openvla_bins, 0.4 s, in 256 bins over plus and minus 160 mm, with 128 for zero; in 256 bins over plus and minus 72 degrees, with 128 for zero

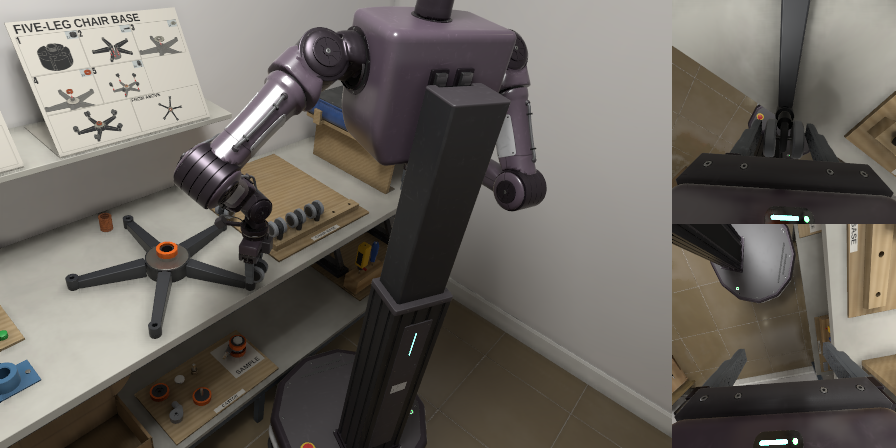R 253 -87 1530, -13 80 58, -64 -51 57, 110. L -219 124 1324, -11 81 58, 18 -55 81, 62. Base. Camera 961, 13 -80 -58

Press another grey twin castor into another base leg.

128 128 128 128 128 128 255 134 98 111 129 124 125 151 128 128 128
